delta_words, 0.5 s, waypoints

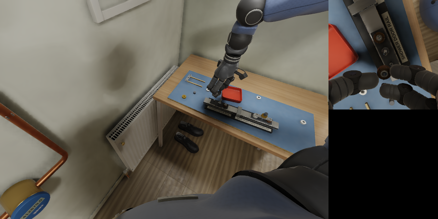R 274 496 511, 3 100 2, -82 3 -57, 8, tips 0 -18 159, 15 19 161, -15 6 158. Base. Camera 607, 1 78 62, 100 -1 0

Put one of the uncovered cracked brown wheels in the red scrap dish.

R right 107 down 24 away 62 tipaway 9 ccw 14 tipright 10 close 8t500504498i500495498m500500500 B500500500
